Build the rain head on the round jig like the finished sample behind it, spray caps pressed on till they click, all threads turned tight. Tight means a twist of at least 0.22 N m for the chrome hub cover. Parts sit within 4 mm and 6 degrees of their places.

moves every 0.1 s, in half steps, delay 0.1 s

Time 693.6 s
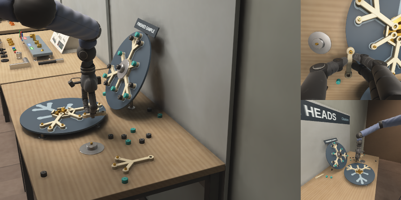C523 R431679653500600504464497593009t500480675i515513677m485512677e418552552

R383494547500496502500e512520531
R383494549500494502500
R385492547500494502500
R383494547500496502500
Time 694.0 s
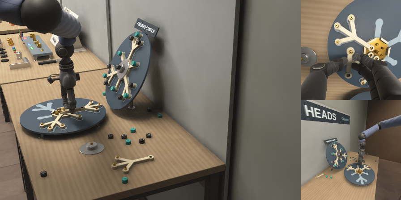C523 R407679664500600504461497592009t500480675i515513677m485512677e421558560

R385494547500496502500
R394498543500496502500
R414504536500496500500t500527488i500479490
R438512525
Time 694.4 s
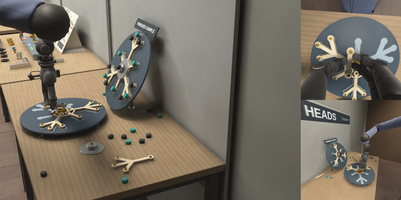C523 R384679674499600504458496591009t500480676i515513677m485512677e423568573

R465520514
R483518505500498502500
R492510500
hold
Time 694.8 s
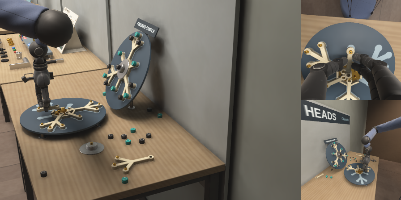C523 R381683675499600503458496590009t500480676i515513677m485512677e423573576

hold
hold
R497508504502498498500
R497520506502496498500
R495524503
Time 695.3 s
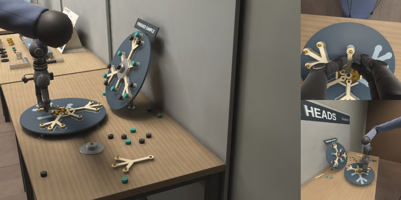C523 R381685675499600504456496590009t500480676i515513677m485512677e423574577

R496520501502498500500
R496516499e498498491
R498514500e498498498
R498512502
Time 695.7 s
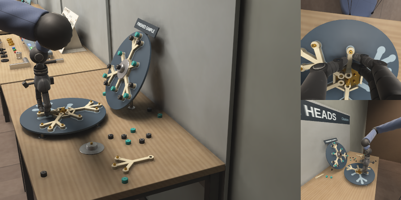C523 R381689676499600505455495589009t500480676i515513677m485512677e423575577

R498510500
R498504500
hold
hold
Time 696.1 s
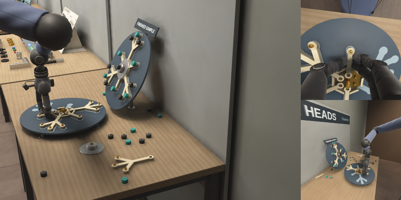C523 R381691676499600505455495589010t500480676i515513677m485512678e423575577

R498498500t500514495i500489495m500489495
R498496500t500499500i500499500m500499500
Rt500499500i500501500m500501500
R496496499t500497500i500502500m500502500
Rt500497500i500504500m500503500
R496496499t500493500i500510500m500512500
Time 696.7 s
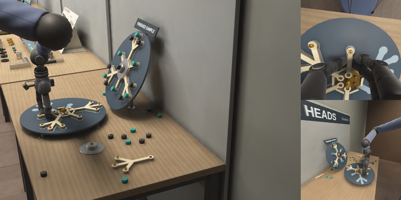C523 R381691676499600505455495589015t500477676i515515678m485514678e423575577

R498494500t500493500i500510500m500511500
R498488500t500497500
R498470500t500501500
R503454494
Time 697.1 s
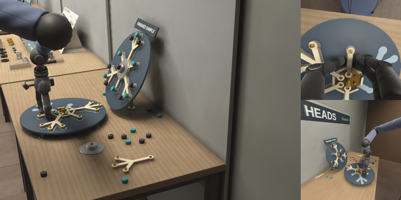C523 R381689675499600505455495589031t500471676i515525678m485525678e423574576

R532452474
R563462449
R585478431
R593492420
